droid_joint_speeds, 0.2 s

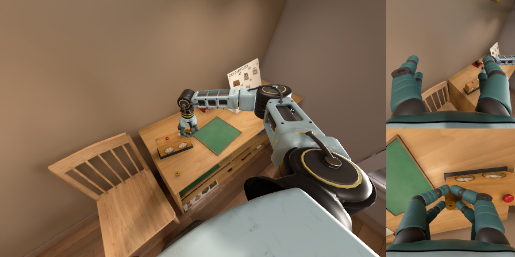R joints 78 52 -94 90 -97 77 145, 506 -269 129, 0 0 -100, 27 96 0, 0, tips 18 -9 128, 19 8 128, -19 17 131, -19 -17 131. L joints 25 55 20 141 -98 66 -75, 436 198 561, 79 -60 -14, -61 -79 -1, 112, tips 19 66 131, 19 -66 131, -19 -66 131, -19 66 131. Torso joints 775. Base. Head -33 48. Camera 119 -43 673, 55 -37 -75, -55 -83 0

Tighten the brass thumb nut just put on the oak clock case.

[-0.03, -0.04, 0.05, -0.03, -0.02, 0.04, 0.65, 1.00, 0.000, 0.000, 0.000, 0.000, 0.000, 0.000, 0.000, 0.000, 0.000, 0.000, 0.000, 0.000, 0.00, 0.00, 0.00, 0.00, 0.00, 0.00, 0.00, 0.00, 0.000, 0.000, 0.000, 0.000, 0.000, 0.000, 0.000, 0.000, 0.000, 0.000, 0.000, 0.000, 0.000, 0.000, 0.000, 0.00, 0.00, 0.00]
